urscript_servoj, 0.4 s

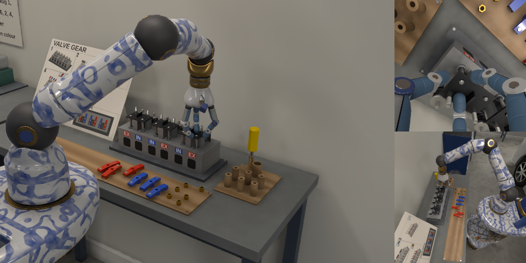R joints 56 51 62 92 -48 67 -82, 540 -142 130, 0 0 -100, -17 99 0, 32, tips 0 -25 146, 21 12 147, -20 10 146. Torso joints 554. Base. Camera -567 -798 737, 78 46 -43, 53 -85 4
servoj([0.9717, 0.8912, 1.0760, 1.6078, -0.8380, 1.1718, -1.4361])
rq_move(198)
set_thumb([0.000, -0.025, 0.146])
set_index([0.021, 0.012, 0.147])
set_middle([-0.020, 0.010, 0.146])
set_torso([0.554])
set_base([0.000, 0.000, 0.0000])

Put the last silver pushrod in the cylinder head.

servoj([0.9941, 0.8498, 1.1152, 1.6328, -0.8106, 1.1945, -1.4794])
rq_move(192)
set_thumb([0.000, -0.025, 0.147])
set_index([0.022, 0.012, 0.146])
set_middle([-0.024, 0.015, 0.148])
